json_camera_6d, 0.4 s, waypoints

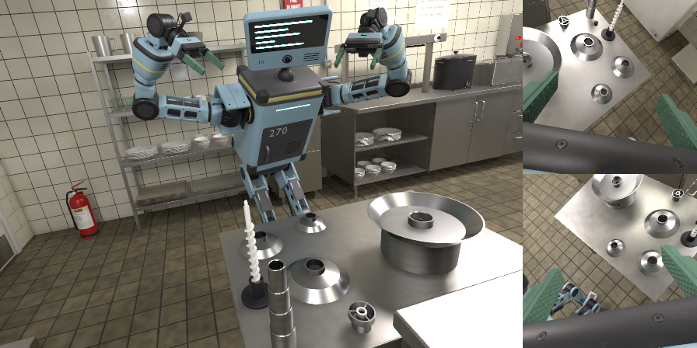R -160 -339 925, 76 65 -1, -38 42 -82, 110. L 309 -366 963, -42 86 -30, -83 -23 51, 110. Base. Camera 568, -10 -93 -35
{"right": {"position": [-0.160, -0.339, 0.925], "rotation": [0.535, -0.626, -0.568, -0.378, 0.424, -0.823], "gripper": 0.110}, "left": {"position": [0.309, -0.366, 0.963], "rotation": [-0.367, -0.463, -0.807, -0.828, -0.234, 0.510], "gripper": 0.110}, "base": [0.000, 0.000, 0.000]}

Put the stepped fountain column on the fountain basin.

{"right": {"position": [-0.161, -0.339, 0.924], "rotation": [0.534, -0.626, -0.568, -0.377, 0.425, -0.823], "gripper": 0.110}, "left": {"position": [0.309, -0.366, 0.962], "rotation": [-0.368, -0.462, -0.807, -0.827, -0.234, 0.511], "gripper": 0.110}, "base": [0.050, -0.057, -0.013]}
